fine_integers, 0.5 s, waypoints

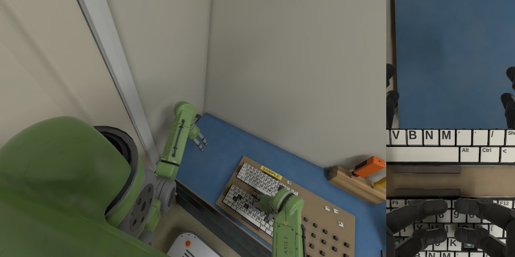R 432 -119 27, 22 1 -97, 2 -100 0, 6, tips 18 -10 130, 18 12 130, -18 12 131, -18 -12 131. L 489 332 134, 21 0 -98, 0 -100 0, 126, tips 18 74 147, 18 -74 147, -18 -74 147, -18 74 147. Base. Camera 96 46 789, 53 38 -75, 58 -81 0
43203,-11875,2665,-31145,-290,-3546,612,1842,-1033,13043,1842,1179,13048,-1842,1153,13057,-1842,-1210,13050,48895,33203,13384,-31246,-11,-3258,12610,1842,7400,14658,1842,-7404,14655,-1842,-7404,14655,-1842,7407,14654,0,0,0

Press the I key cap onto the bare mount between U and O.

43190,-11886,1318,-31143,-295,-3546,0,1842,-606,12794,1842,284,12615,-1842,285,12652,-1842,-319,12656,48894,33190,13388,-31238,-9,-3253,12610,1842,7401,14657,1842,-7409,14653,-1842,-7409,14653,-1842,7409,14653,-10,-1,0
